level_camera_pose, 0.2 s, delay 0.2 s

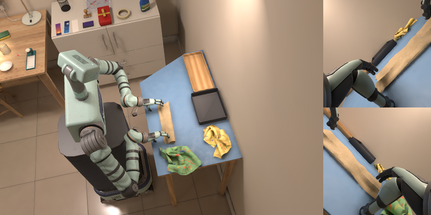R -138 1586 757, 41 91 8, 89 -42 17, 75, tips 14 -7 103, 18 81 105, 3 81 105. L -170 1585 976, 42 90 8, -89 43 -17, 76, tips 13 8 103, 18 -81 105, 4 -81 106. Base. Camera 1616, -7 85 52, 100 9 0
R466897439541591508589458517075t500500500i500500500m500500500 L458896494542590508411543483076t500500500i500500500m500500500 B500500500

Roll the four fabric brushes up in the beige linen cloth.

R464895439531595506593469518076t499502500m500500499 L456895494530595506407531482074t499496501i500500501
